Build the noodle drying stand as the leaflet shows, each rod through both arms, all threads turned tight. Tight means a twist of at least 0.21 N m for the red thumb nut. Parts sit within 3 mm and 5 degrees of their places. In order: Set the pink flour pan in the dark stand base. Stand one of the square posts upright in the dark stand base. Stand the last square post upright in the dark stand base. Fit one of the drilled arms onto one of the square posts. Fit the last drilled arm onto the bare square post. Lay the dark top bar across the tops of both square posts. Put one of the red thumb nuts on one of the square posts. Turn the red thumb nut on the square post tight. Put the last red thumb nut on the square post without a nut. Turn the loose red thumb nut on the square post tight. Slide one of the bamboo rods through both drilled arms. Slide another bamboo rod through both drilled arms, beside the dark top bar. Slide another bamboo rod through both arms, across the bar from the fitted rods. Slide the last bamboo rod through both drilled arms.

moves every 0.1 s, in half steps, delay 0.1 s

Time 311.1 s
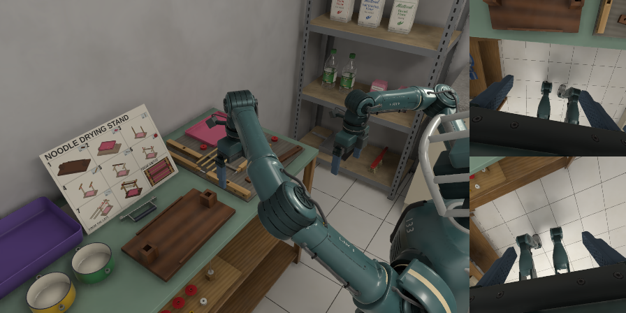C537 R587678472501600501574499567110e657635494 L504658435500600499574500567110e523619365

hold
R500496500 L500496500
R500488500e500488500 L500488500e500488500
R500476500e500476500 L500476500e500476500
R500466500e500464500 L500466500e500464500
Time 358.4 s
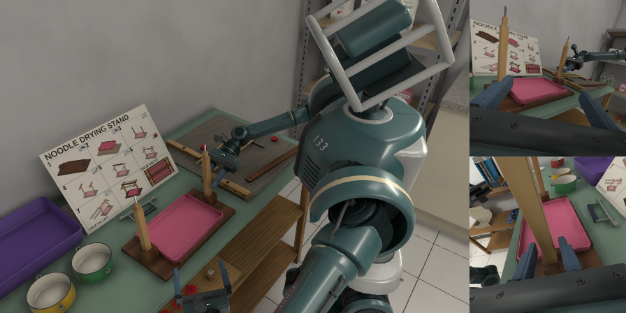C537 R476710484447543427419500559036e577666536 L475701397478486597597504523110e506647306

hold
hold
hold
hold
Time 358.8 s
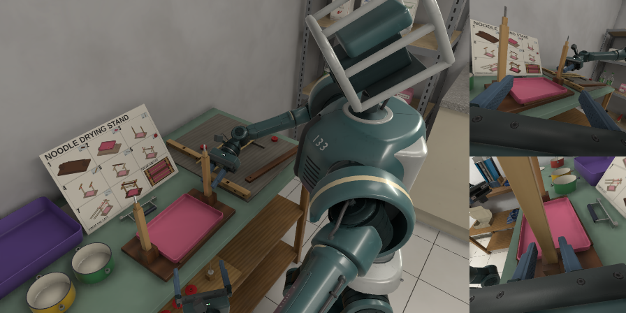C537 R476710484447543427420500559036e577666536 L475701397478486597597504523110e506647306

hold
hold
hold
hold
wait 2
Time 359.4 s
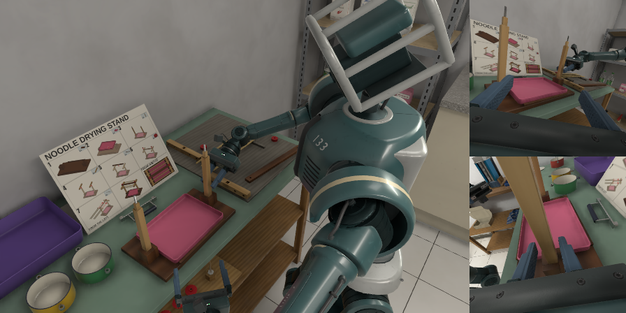C537 R476710484447543427419500559036e577666536 L475701397478486597597504523110e506647306

hold
hold
R516484523e517474516
R534470549499502498506
R539468570502510485500
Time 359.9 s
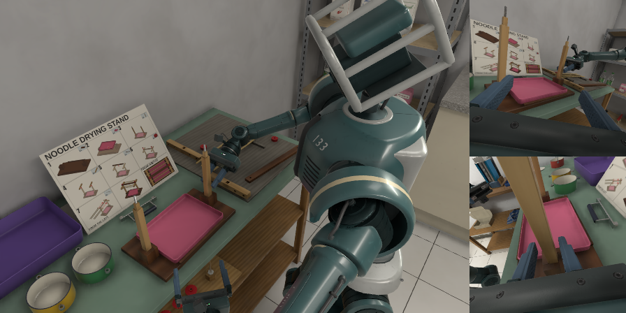C537 R477709485447543427420500559036e578664537 L475701397478486597597504523110e506647306

R531476581505518470500
R510486593507530455500
R491496601508540444500
R478504607510550442500
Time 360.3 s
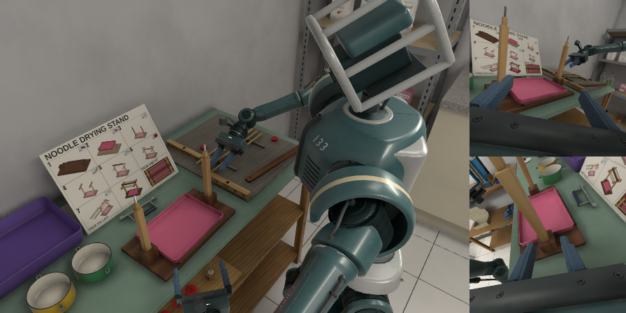C537 R483704502447556436429513570042e583647545 L475701397478486597597504523110e506647306

R473508604510554444500
R466510598511558447500
R460512593515562453500
R454514593516568457500
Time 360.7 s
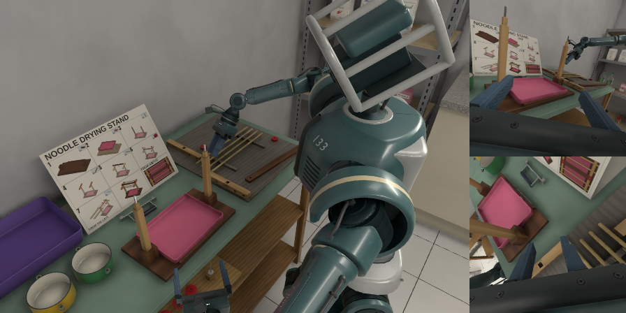C537 R478705524455580460469528591042e576643547 L475701397478486597597504523110e506647306

R450516592517570461500
R443518591518570466500
R440522588520570472500
R437530583521566478500
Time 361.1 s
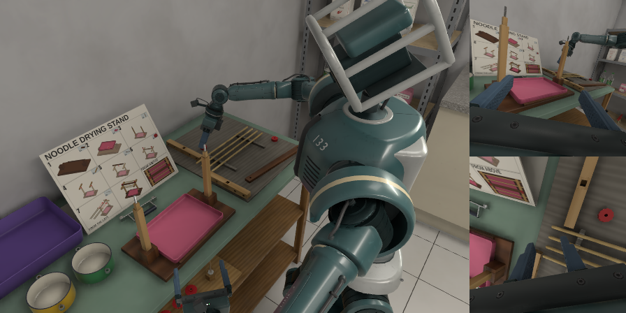C537 R467708543468594490522517596042e560649543 L475701397478486597597504523110e506647306

R440538571520558482500
R456544547514540490500
R475544523507522496500
R492530508504508499500
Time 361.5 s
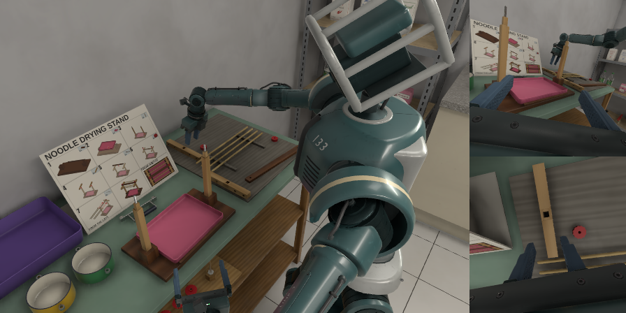C537 R456714558481597514559500581042e539652534 L475701397478486597597504523110e506647306

R498512501502502499500
hold
R499502498
R498504501
